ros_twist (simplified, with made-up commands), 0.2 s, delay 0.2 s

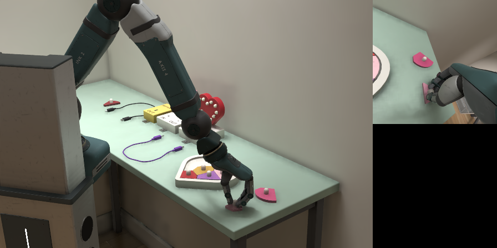R 116 -457 24, -1 9 -100, 9 -99 -9, 7, tips 15 35 124, 24 58 125, 6 56 125. Base. Camera -1164 -742 775, 88 28 -38, 29 -96 -3

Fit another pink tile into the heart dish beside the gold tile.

twist: {linear: {x: 0.003, y: 0.004, z: 0.046}, angular: {x: 0.00, y: 0.00, z: 0.00}}
gripper: {position: 0.000}
thumb: {thumb_x: 0.000, thumb_y: 0.000, thumb_z: 0.000}
index: {index_x: 0.000, index_y: 0.000, index_z: 0.000}
middle: {middle_x: 0.000, middle_y: 0.000, middle_z: 0.000}
cmd_vel: {linear: {x: 0.000, y: 0.000}, angular: {z: 0.00}}
